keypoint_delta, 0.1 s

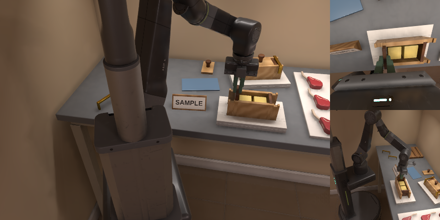R 245 583 834, 0 100 1, 97 0 -22, 9. Base. Camera 704, -3 63 78, 100 4 0

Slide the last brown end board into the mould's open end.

R501506500507499497490499501 B500500500
